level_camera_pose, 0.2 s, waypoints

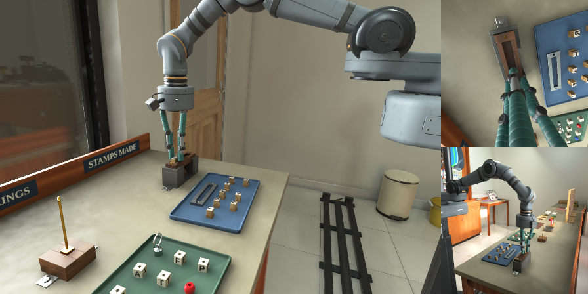R -117 257 722, 1 100 0, 99 -1 16, 19. Base. Camera 342, 1 30 95, 100 -4 0
R471564431501600500599499516019 B500500500

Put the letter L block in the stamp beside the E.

R471564431501600500599499516026
